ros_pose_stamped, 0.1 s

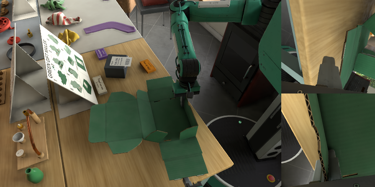R 480 -52 42, 0 12 -99, 100 -1 0, 3. L 569 286 39, -1 -82 -57, -2 -57 82, 0. Base. Camera 740 477 798, -7 -64 -77, -99 15 -3
right_pose: {position: {x: 0.4796, y: -0.0523, z: 0.0416}, orientation: {x: -0.710, y: -0.701, z: -0.041, w: 0.044}}
right_gripper: {position: 0.0026}
left_pose: {position: {x: 0.5688, y: 0.2855, z: 0.0387}, orientation: {x: 0.886, y: -0.009, z: 0.001, w: 0.464}}
left_gripper: {position: 0.0000}
base: {forward: 0.0000, left: 0.0000, turn_left: 0.000}

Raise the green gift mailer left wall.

right_pose: {position: {x: 0.4794, y: -0.0520, z: 0.0409}, orientation: {x: -0.710, y: -0.701, z: -0.043, w: 0.048}}
right_gripper: {position: 0.0003}
left_pose: {position: {x: 0.5685, y: 0.2526, z: 0.0426}, orientation: {x: 0.887, y: -0.008, z: 0.000, w: 0.461}}
left_gripper: {position: 0.0005}
